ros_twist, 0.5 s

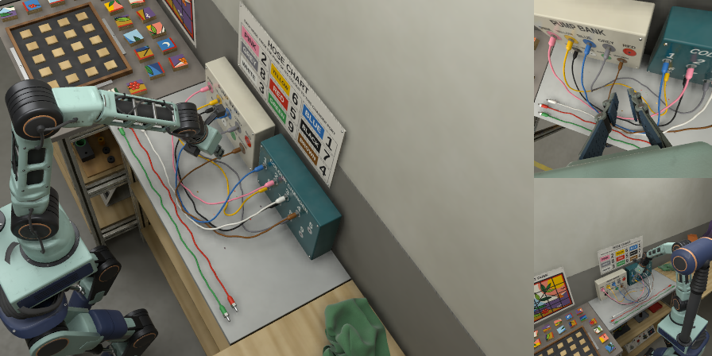R 516 -26 188, 38 17 -91, 42 -91 0, 24. Base. Camera -12 -875 1543, 37 42 -83, 81 -58 6

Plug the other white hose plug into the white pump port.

twist: {linear: {x: -0.073, y: 0.254, z: 0.001}, angular: {x: 0.01, y: -0.01, z: 0.67}}
gripper: {position: 0.024}
cmd_vel: {linear: {x: 0.000, y: 0.000}, angular: {z: 0.000}}
